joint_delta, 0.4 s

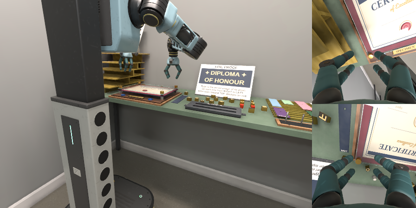R joints 58 26 -59 84 -124 96 124, 544 -130 937, 9 2 -100, -21 98 0, 45, tips 19 -31 131, 19 31 131, -19 30 131, -19 -30 131. L joints 82 48 -88 116 -97 96 -45, 406 176 979, -4 12 -99, -40 -91 -9, 44, tips 18 31 131, 19 -30 131, -19 -31 131, -19 30 131. Torso joints 750. Base. Camera -515 -559 1074, 85 45 -29, 47 -88 2

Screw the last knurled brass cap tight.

R458598524758553585638501t500500500i500501500m500500500r500500499 L500499500499499500500501t500500500i500500500m500500500r500500500 B500500500
